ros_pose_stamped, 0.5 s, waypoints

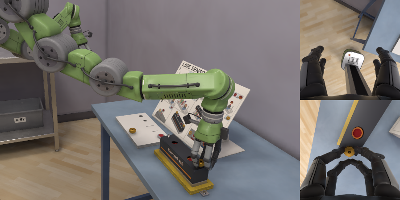R 518 -558 95, 0 0 -100, 90 43 0, 18, tips 19 -18 145, 18 16 145, -18 6 146, -18 -4 146. L 406 337 192, 19 -10 -98, 28 -95 15, 126, tips 18 74 147, 18 -74 147, -18 -74 147, -18 74 147. Base. Camera -14 -1125 598, 46 80 -38, 88 -47 6
right_pose: {position: {x: 0.5182, y: -0.5580, z: 0.0951}, orientation: {x: -0.534, y: -0.845, z: 0.000, w: 0.001}}
right_gripper: {position: 0.0177}
right_thumb: {thumb_x: 0.0190, thumb_y: -0.0178, thumb_z: 0.1453}
right_index: {index_x: 0.0184, index_y: 0.0158, index_z: 0.1453}
right_middle: {middle_x: -0.0184, middle_y: 0.0059, middle_z: 0.1460}
right_ring: {ring_x: -0.0184, ring_y: -0.0035, ring_z: 0.1460}
left_pose: {position: {x: 0.4060, y: 0.3365, z: 0.1918}, orientation: {x: 0.983, y: 0.149, z: 0.088, w: 0.064}}
left_gripper: {position: 0.1261}
left_thumb: {thumb_x: 0.0184, thumb_y: 0.0740, thumb_z: 0.1466}
left_index: {index_x: 0.0184, index_y: -0.0741, index_z: 0.1465}
left_middle: {middle_x: -0.0184, middle_y: -0.0741, middle_z: 0.1465}
left_ring: {ring_x: -0.0184, ring_y: 0.0741, ring_z: 0.1465}
base: {forward: 0.0000, left: 0.0000, turn_left: 0.000}

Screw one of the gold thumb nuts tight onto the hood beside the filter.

right_pose: {position: {x: 0.5029, y: -0.5571, z: 0.0935}, orientation: {x: -0.903, y: -0.429, z: 0.001, w: 0.000}}
right_gripper: {position: 0.0028}
right_thumb: {thumb_x: 0.0188, thumb_y: 0.0045, thumb_z: 0.1348}
right_index: {index_x: 0.0184, index_y: -0.0159, index_z: 0.1284}
right_middle: {middle_x: -0.0184, middle_y: -0.0279, middle_z: 0.1239}
right_ring: {ring_x: -0.0184, ring_y: 0.0295, ring_z: 0.1230}
left_pose: {position: {x: 0.4063, y: 0.3369, z: 0.1915}, orientation: {x: 0.983, y: 0.149, z: 0.088, w: 0.064}}
base: {forward: -0.0002, left: -0.0002, turn_left: 0.000}
